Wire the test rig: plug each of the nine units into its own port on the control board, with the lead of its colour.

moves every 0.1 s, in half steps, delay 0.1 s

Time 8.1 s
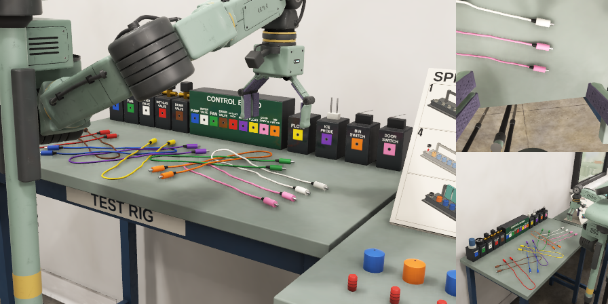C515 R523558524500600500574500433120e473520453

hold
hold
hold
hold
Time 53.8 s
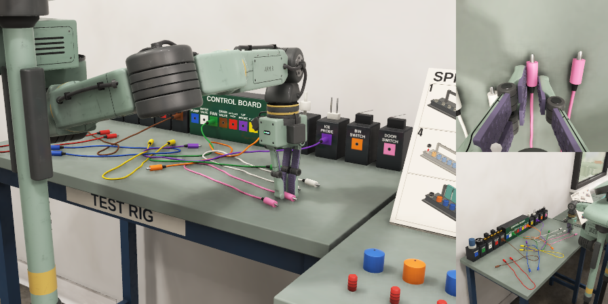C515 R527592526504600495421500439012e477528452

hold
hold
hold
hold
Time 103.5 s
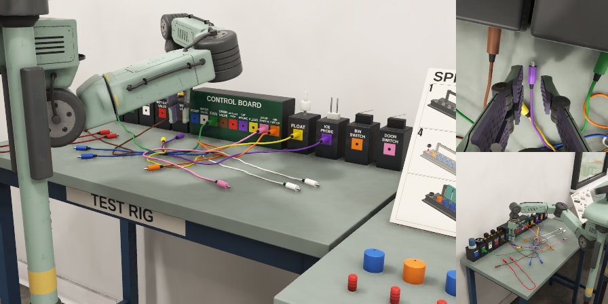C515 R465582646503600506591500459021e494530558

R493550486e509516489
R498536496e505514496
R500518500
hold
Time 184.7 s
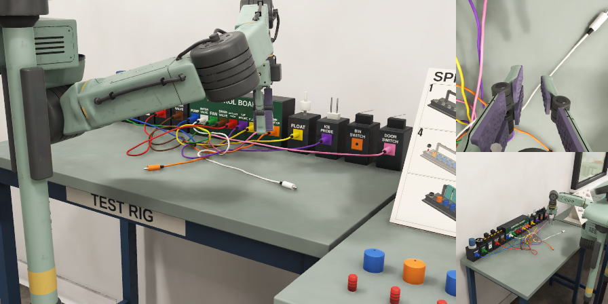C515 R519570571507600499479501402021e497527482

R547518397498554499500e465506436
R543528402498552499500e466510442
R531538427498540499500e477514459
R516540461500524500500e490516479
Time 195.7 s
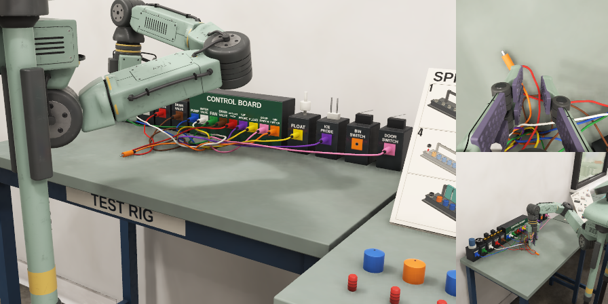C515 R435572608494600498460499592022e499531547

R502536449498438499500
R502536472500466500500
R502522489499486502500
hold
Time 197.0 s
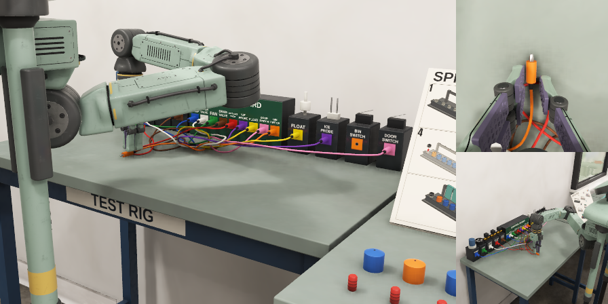C515 R438590601498600497427501568018e503540540

hold
hold
R500502500502500501491
R500502500502500501491
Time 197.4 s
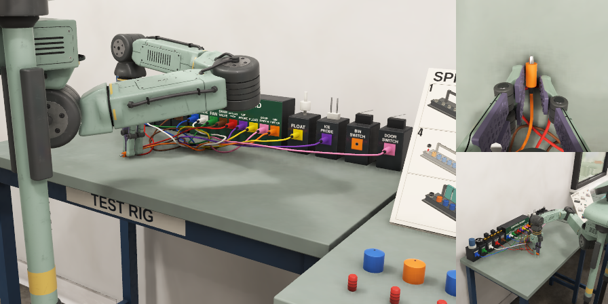C515 R438592601498600497427501568018e503541540

R500502500500500500491
R499502502500500500494
R499502502500500500494
R499502502500500500494
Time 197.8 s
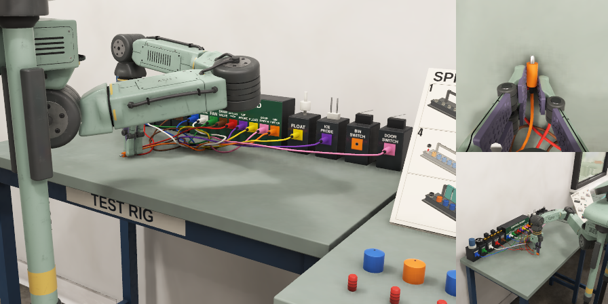C515 R438592601498600497427500568012e503542540

hold
hold
R499478502502502501500
R502452501502508501500
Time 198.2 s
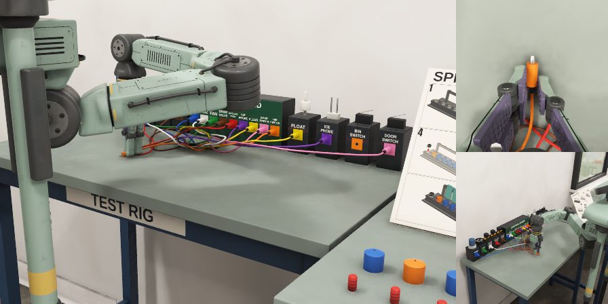C515 R438592601498600497427501568012e503542540

R515426495500528500500e497456483
R533412490497550501500e497442465
R560424485499562502500e502454439
R584444478499564502500e505470420
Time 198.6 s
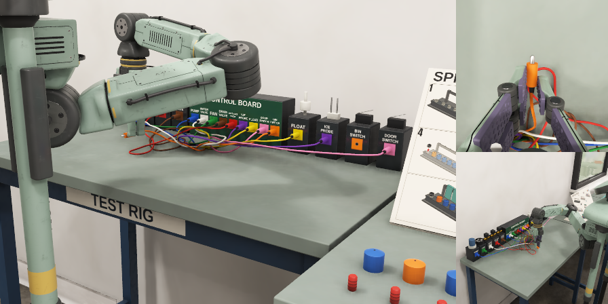C515 R442577600497600498443500582012e503533536

R599460474499566502500e502478413
R601470473498568499500e500480413
R597476476498564499500e496484426
R588478476500558500500e493486438
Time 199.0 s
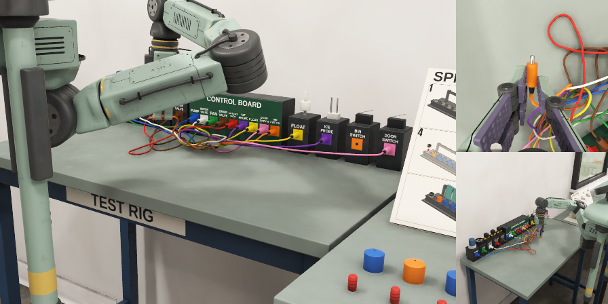C515 R462567596495600500490500600012e504528517

R590480476500560500500e491488441
R601482473498564499500e489486445
R610486472498566499500e488486449
R610490472501568498500e488488453
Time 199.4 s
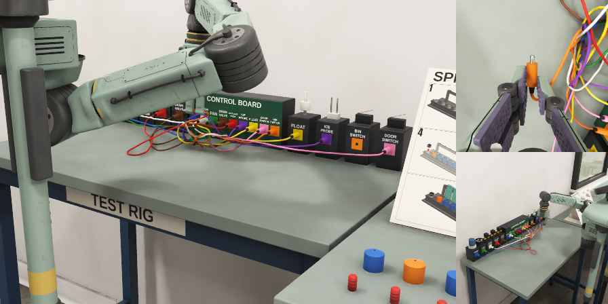C515 R483562590495600502537500593012e502525504

R614498469501570498500e488490461
R614504469499570497500e489492469
R616508469499572497500e491492477
R614512469499568497500e494496487
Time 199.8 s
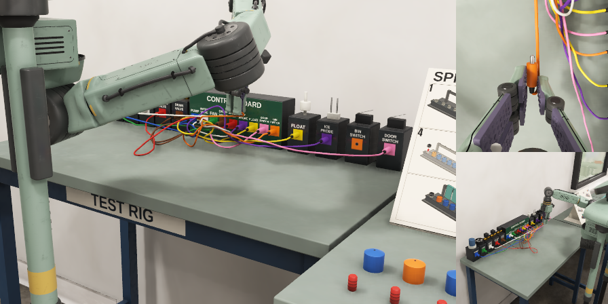C515 R505561585495600505575501567012e500524495

R609518469499564497500e498500492
R601522471498558496500e501502498
R597526473498560496500e502502504
R588524476499558497500e503504507
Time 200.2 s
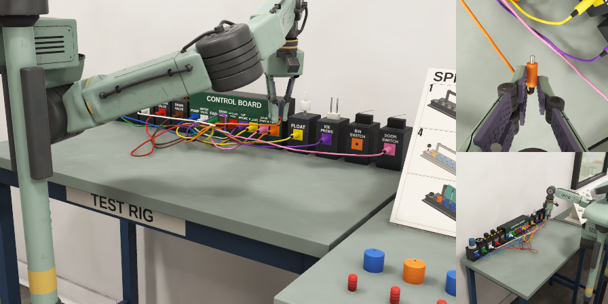C515 R531565579498600507599501516012e500524493

R553514485499536497500e503502507
R520506494e501498503
hold
hold
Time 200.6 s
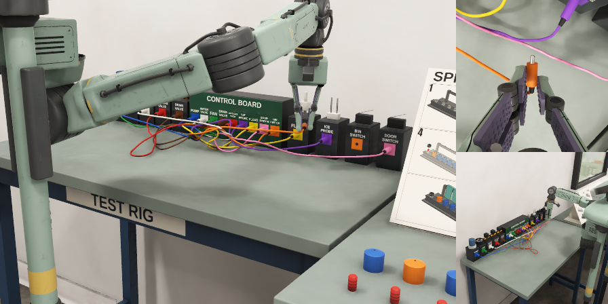C515 R543569576500600507599501487012e500525494

hold
hold
R526506493498514499500
R554516487500532500500
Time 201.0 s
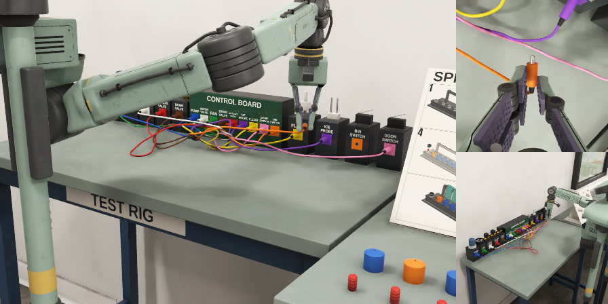C515 R543569575500600507599500487012e500525494

R570524489501540498500
R574526489499542497500
R569528493498540496500e508508532
R564530497498536496500e509508534
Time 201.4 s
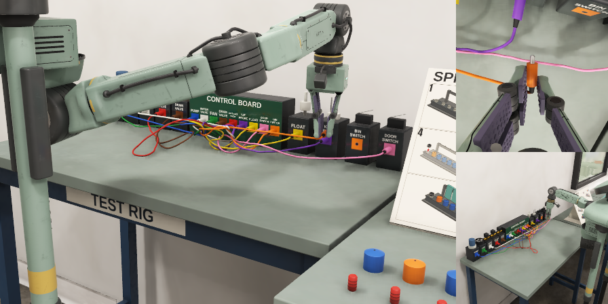C515 R556573574501600507592502460012e502528498

R553526504498522496500e509510534
R542526509499510494500
R532524509
R522518507
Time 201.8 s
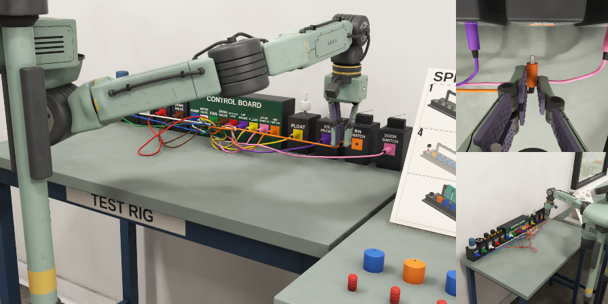C515 R566579576502600507582502443012e504530506

R512510503
hold
hold
R507502497497498498500
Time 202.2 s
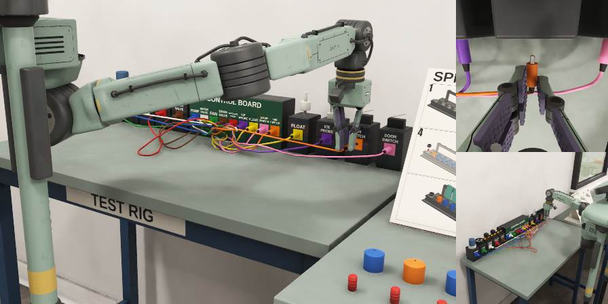C515 R568581577503600507582502443012e504532508

R501502498
R474502507
R451502509
R465504499
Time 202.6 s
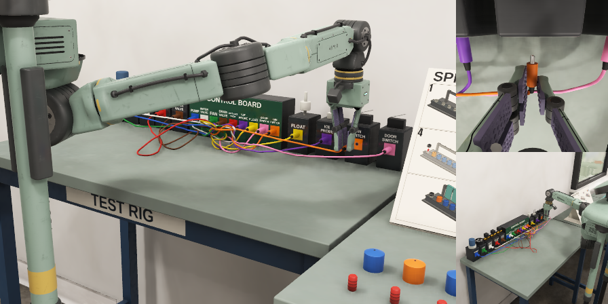C515 R566581577503600506582500442012e504531507

R492510487
R513510484
R524504489e502500508
R529496500e500496519
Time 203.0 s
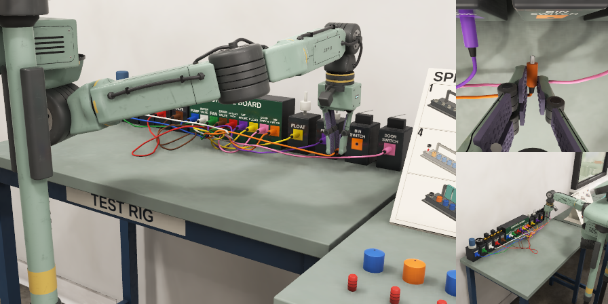C515 R563582575504600506582500443012e504532502

R530492505
R524494507
R518496505
R512498500
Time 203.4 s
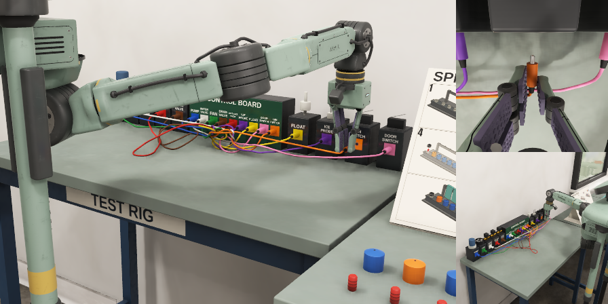C515 R568581576503600506582501443012e504532508

hold
hold
hold
R502500501
R499500502
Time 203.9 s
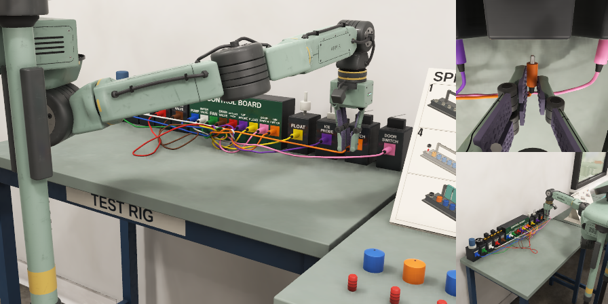C515 R569581576503600506582501443012e505532509

R499500502
hold
hold
R507500507
